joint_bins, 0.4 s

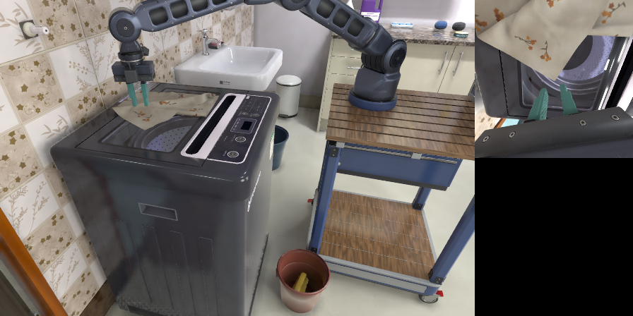R joints -43 57 -8 47 6 77 106, 882 550 1014, 0 0 -100, -93 -37 0, 25. Camera 322 1285 1391, 26 -78 -56, -95 -31 -1

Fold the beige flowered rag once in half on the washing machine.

128 131 128 133 128 120 127 57
